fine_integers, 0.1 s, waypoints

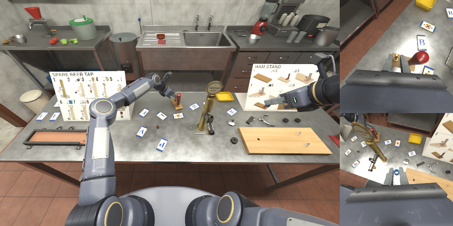R 390 -368 333, 57 23 -79, 37 -93 0, 15. L 722 -32 76, 33 -58 -75, -87 -50 0, 20. Base. Head 0 49. Camera 51 -1 658, 66 0 -75, 0 -100 0
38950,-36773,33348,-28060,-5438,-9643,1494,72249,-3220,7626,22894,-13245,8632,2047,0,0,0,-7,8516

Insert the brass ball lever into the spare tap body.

38902,-36770,33416,-28050,-5434,-9644,1043,72548,-3701,6983,22845,-13308,8713,2047,11,-50,-1,-36,8508
